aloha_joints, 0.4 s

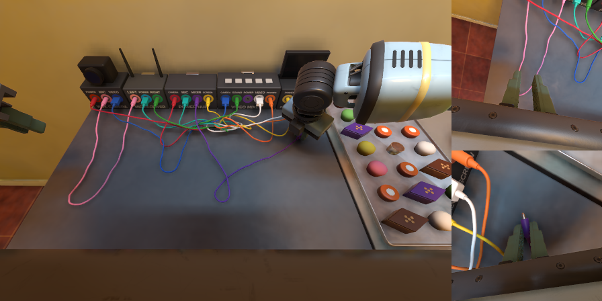R joints 127 36 -112 105 75 -81 120, 540 -223 15, 22 -25 -94, -75 -66 0, 12. L joints 145 81 -95 132 -89 90 -128, 415 356 186, 35 0 -94, 1 -100 0, 19. Torso joints 389. Base. Head 0 55. Camera 193 0 430, 57 0 -82, 0 -100 0
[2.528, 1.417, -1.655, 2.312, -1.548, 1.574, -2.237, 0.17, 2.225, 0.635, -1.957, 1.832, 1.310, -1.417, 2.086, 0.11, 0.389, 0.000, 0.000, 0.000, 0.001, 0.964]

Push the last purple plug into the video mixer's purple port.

[2.531, 1.418, -1.653, 2.312, -1.546, 1.576, -2.237, 0.17, 2.261, 0.629, -1.964, 1.845, 1.340, -1.425, 2.093, 0.00, 0.388, 0.000, 0.000, 0.000, 0.001, 0.963]
